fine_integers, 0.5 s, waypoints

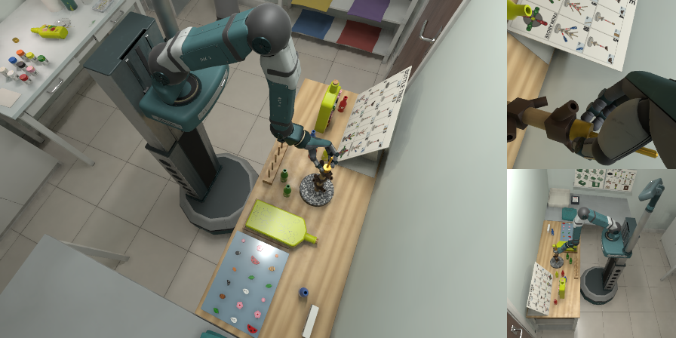R 581 34 256, 58 -47 -66, 62 78 -1, 21, tips 15 28 124, 21 63 125, 4 64 125. Base. Camera 550 -421 1163, -21 35 -91, 91 41 -6
58052,3420,25633,7618,21938,-3594,2066,1537,2823,12385,2118,6342,12475,370,6437,12528,0,0,0

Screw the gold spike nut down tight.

58379,3285,25911,16054,24760,-2789,446,1643,3933,12111,2086,5584,12237,397,5869,12343,17,0,4
